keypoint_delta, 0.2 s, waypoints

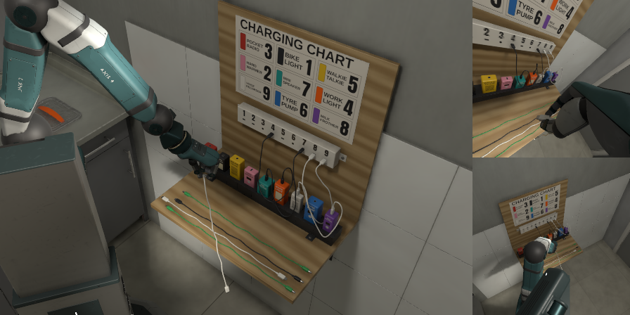R -88 897 916, -5 99 14, 99 7 -14, 1, tips 15 35 124, 16 57 126, 7 45 63. Base. Camera 1989, 0 67 74, 100 0 0

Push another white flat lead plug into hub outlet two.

R501500500504501499495500500t501511496i502489496m500500500 B561497441
